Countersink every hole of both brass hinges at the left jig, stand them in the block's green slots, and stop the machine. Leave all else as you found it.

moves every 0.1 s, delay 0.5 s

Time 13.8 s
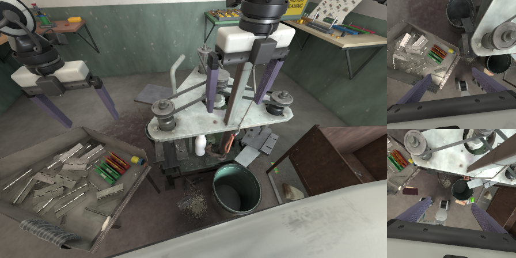C551 R528562321500600500597500525128e600506301 L420580323500600500597500525128e383525259 E486551

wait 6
L502501500500500499500
L506502499500500497500
L510503499499499495500
L515504499499499492500e499502499
L521504498499499489500e498502498
L525503497499498487500e497505497
L530503497498497485500e498505498
L534501497498496483500e498504498
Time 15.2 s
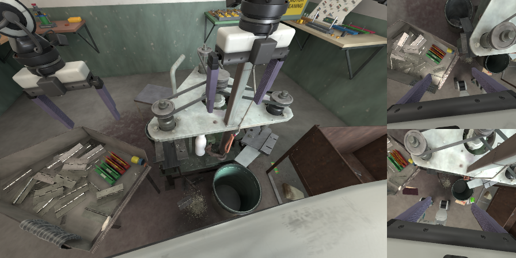C551 R528562321500600500597500525128e599506301 L422581323503600500597497525128e383525259 E486551

L537498498497494480500e497506497
L539493499496493478500e497509497
L541489500496491476500e496510496
Re500499500 L541483503495489474500e495509494
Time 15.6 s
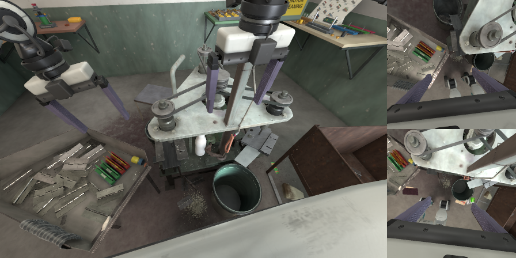C551 R528562321500600500597500525128e600506301 L432583322520598498594481528128e382527258 E486551

L539478505494488473500e495509493
L536473510493486472500e495512494
L531467515491483470500e495511494
L524463520489481469500e495509493
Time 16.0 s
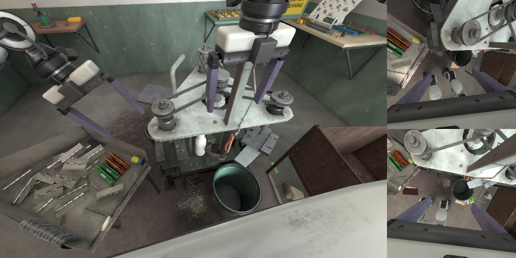C551 R528561321500600500597500525128e600506301 L448581321549587497582456537128e381529257 E486551

L515461527488479469500e495511492
L505461533486477469500e495513491
L494464538483476469500e496511493
L483469543481475470500e496511492
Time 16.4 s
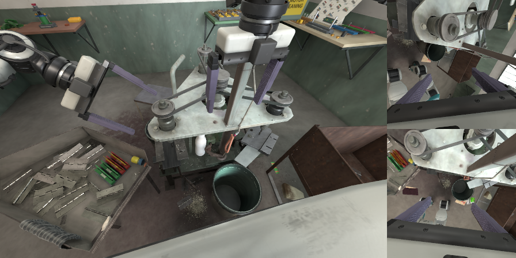C551 R528562321500600500597500525128e599506301 L465570325580560503548433556128e380533255 E486551

L472476546480474470500e496511492
L463485546478473470500e496512491
L456498546476473472500e496512490
L450510543474474473500e497510492
